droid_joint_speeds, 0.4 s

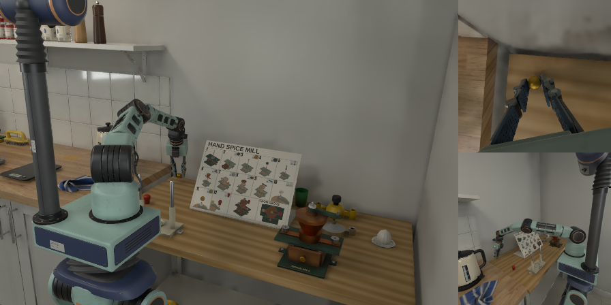R joints -31 75 -39 46 48 52 -21, 762 234 52, 30 11 -95, 34 -94 0, 27. Torso joints 440. Base. Camera -758 -688 706, 88 38 -29, 41 -91 3

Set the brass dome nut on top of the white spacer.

[-0.22, -0.75, 0.01, 1.17, -0.01, -0.17, -0.80, 0.99, -0.001, 0.000, 0.000, 0.000]
